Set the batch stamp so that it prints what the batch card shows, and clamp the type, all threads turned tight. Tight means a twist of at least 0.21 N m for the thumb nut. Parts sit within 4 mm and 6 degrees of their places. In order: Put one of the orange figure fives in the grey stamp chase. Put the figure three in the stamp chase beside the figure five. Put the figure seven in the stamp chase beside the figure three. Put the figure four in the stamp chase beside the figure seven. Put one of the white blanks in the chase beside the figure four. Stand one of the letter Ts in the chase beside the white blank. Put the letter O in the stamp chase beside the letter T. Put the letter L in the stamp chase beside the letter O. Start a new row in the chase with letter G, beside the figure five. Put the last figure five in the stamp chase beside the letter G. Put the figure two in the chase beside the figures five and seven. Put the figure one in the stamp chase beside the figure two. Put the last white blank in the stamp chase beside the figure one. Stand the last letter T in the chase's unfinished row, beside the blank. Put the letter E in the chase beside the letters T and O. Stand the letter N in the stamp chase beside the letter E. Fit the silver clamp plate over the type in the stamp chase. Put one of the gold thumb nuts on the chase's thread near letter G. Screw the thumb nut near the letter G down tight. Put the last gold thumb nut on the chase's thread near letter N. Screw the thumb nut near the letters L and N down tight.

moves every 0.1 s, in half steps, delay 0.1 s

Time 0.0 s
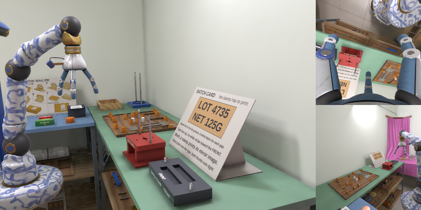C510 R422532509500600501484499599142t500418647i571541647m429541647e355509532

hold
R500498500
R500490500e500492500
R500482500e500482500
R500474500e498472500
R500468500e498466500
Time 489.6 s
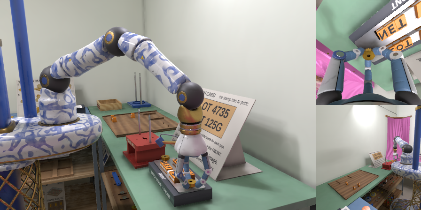C510 R524589428500600500580500559022t500481645i517510645m484508645e471487475

R499498502500612500500
R499498502500612500500t500521489e516512525
R499498502500610500500
R499498502500610500500
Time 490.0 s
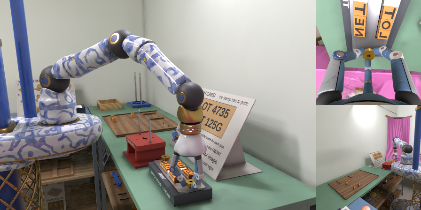C510 R524589428500600500598500480022t500481645i517510645m484508645e474489480

R500498500500610500500t500520489i475484483m526487483
R500498500498610499500
R500498500498612499500
R500498500500612500500
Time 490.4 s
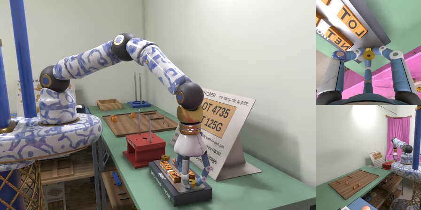C510 R524589428500600500542500409022t500481645i517510645m484508645e477492484

R500498500500610500500
R500496500498610499500e513516522
R501496498498612499500
R501498498498612499500m525488484
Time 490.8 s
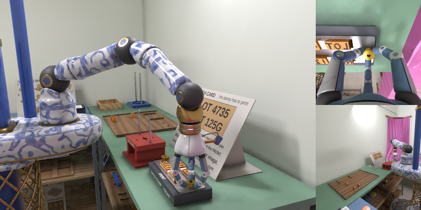C510 R524589428500600500461500408022t500481645i517509645m484508645e479495488

R501498498500610500500
R501496498500610500500
R499496497498610499500
R499496497498604499500
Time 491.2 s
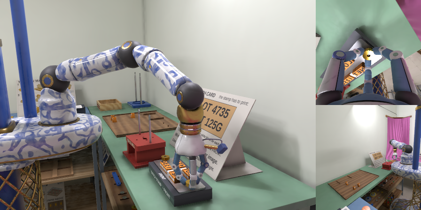C510 R525589428500600501410501457022t500481645i517509645m484508645e480498490

R499496497500566500500
hold
hold
hold
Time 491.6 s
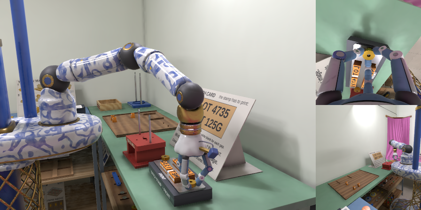C510 R525589428500600501400500496022t500481645i517510645m484508645e481499491

R497496497496500501500t500510495i487491493m514494493
R497498497492500499500t500499500i499500500m501500500e506502519
R497498497492500499500i501500500m499500500
R497498497492498499500t500499500i501501500m499501500
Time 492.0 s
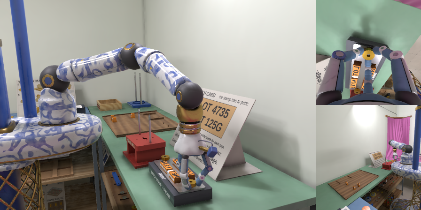C510 R525589428501600496400501496026t500479646i519510646m482509646e482499494

R499500497492498499500t500499499i502501499m499501499
R498502499492492499500t500498500m499501500
R498502499494454504500t500493500i506504501m493506500
R498500499497412508500t500491501i506504502m492507501
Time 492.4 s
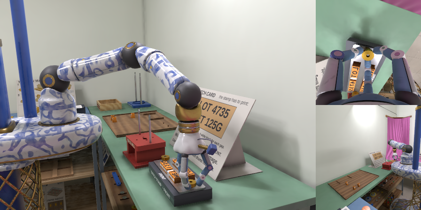C510 R524589428502600491402500482032t500475646i521511645m479511646e482498497

R500500500498392510500
R500500500498388510500t500497501i503502501m497502501
R501498503500388511500i502501500
R499498502500390511500e492486487
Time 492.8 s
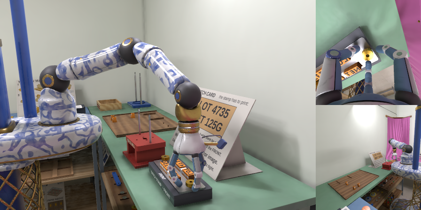C510 R524589428501600491447493416046t500469647i526515647m473516647e480493493

R500500500498390510500m501500500
R500500500498390510500
R500500500500390511500
R500502500500390511500
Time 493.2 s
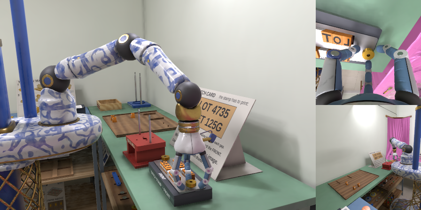C510 R524589428501600491517491402046t500469647i526515646m473516647e478491491

R500500500498390510500
R500500500498390510500e491488484
R502500501500390511500
R502500501501390509500
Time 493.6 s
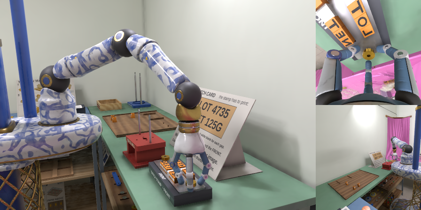C510 R524589428501600491589495456046t500469647i527515646m473516647e475487486

R500500500499390508500
R497500501498390510500
R499500502498390510500
R502500501498390510500e488494481
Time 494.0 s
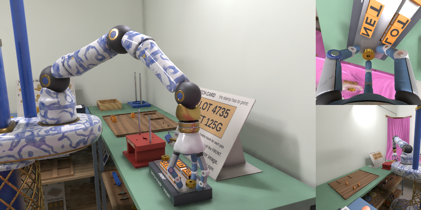C510 R524589428501600491596501526046t500469647i525515646m473516647e473485482

R499500502498388510500i503500501
R499502502498388510500i505499501
R500500500498390510500i503500501
R500500500498390510500t500503500i498498500m503498500
